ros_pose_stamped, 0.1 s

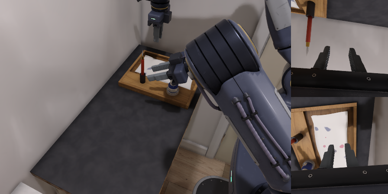R 558 -368 152, 0 0 -100, -6 -100 0, 22. L 494 -137 163, 88 6 -47, -7 100 0, 40. Base. Camera 313 424 667, 24 -65 -73, -93 -36 1
right_pose: {position: {x: 0.5576, y: -0.3677, z: 0.1517}, orientation: {x: 0.999, y: -0.032, z: 0.002, w: 0.001}}
right_gripper: {position: 0.0223}
left_pose: {position: {x: 0.4941, y: -0.1371, z: 0.1625}, orientation: {x: -0.031, y: 0.856, z: 0.018, w: 0.516}}
left_gripper: {position: 0.0405}
base: {forward: 0.0000, left: 0.0000, turn_left: 0.000}

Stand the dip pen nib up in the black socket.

right_pose: {position: {x: 0.5575, y: -0.3678, z: 0.1516}, orientation: {x: 0.999, y: -0.032, z: 0.002, w: 0.001}}
left_pose: {position: {x: 0.4844, y: -0.0871, z: 0.1728}, orientation: {x: -0.034, y: 0.856, z: 0.021, w: 0.515}}
